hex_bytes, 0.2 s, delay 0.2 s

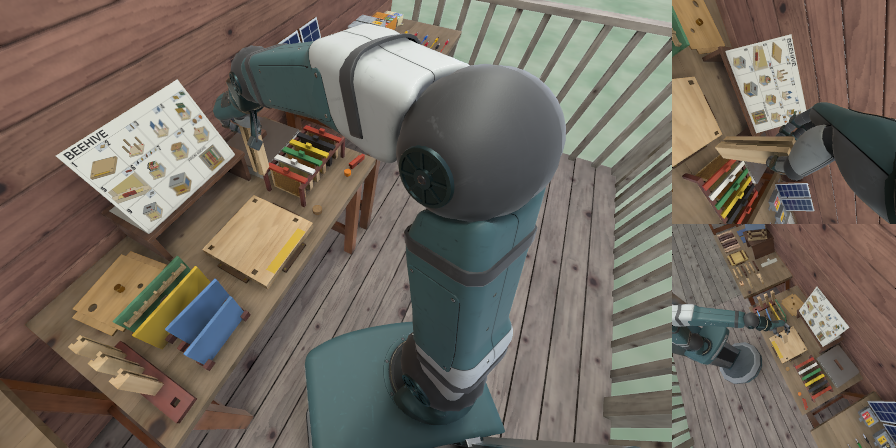R -193 416 551, 17 86 48, -95 0 32, 24, tips 18 30 124, 24 69 125, 5 68 124. Base. Head -9 55. Camera 870, 0 82 57, 100 0 0

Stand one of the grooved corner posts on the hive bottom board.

800800800800800800E8E8008008008008008008008008007E68007F9800800
